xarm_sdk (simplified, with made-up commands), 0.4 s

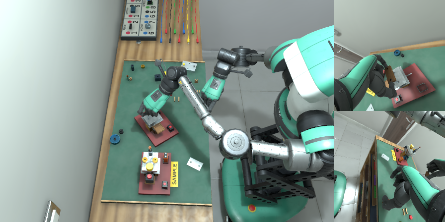R 378 -80 126, -2 0 -100, 51 86 -1, 39, tips 15 10 115, 15 84 116, 6 43 75, -10 40 66, -21 39 60. L 639 -30 144, 2 -3 -100, -82 -57 0, 30, tips 16 -16 108, 16 -78 108, 6 -45 63, -10 -43 56, -22 -42 51. Base. Camera 559 662 1157, 2 -57 -82, -100 -2 0
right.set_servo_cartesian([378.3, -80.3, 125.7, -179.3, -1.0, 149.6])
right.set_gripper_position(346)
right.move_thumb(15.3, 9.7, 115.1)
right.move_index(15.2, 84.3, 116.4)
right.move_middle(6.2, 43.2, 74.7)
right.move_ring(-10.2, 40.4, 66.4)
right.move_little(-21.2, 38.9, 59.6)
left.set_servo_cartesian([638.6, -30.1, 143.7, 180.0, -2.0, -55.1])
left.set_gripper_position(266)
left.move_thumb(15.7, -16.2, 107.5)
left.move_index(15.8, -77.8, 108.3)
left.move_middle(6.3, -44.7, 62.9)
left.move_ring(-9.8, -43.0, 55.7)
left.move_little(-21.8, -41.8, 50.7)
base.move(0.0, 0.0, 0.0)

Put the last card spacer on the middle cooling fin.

right.set_servo_cartesian([378.3, -80.4, 125.7, -179.3, -1.0, 149.6])
right.set_gripper_position(348)
right.move_thumb(15.2, 9.3, 115.2)
right.move_index(15.2, 83.9, 116.2)
right.move_middle(6.3, 43.3, 74.0)
right.move_ring(-10.3, 40.7, 65.7)
right.move_little(-20.9, 38.8, 59.7)
left.set_servo_cartesian([638.7, -29.7, 133.5, 180.3, -1.5, -55.1])
left.set_gripper_position(133)
left.move_thumb(15.5, -24.6, 106.7)
left.move_index(16.7, -69.5, 106.3)
left.move_middle(6.3, -44.7, 62.8)
left.move_ring(-9.9, -43.2, 55.5)
left.move_little(-21.4, -41.8, 50.7)
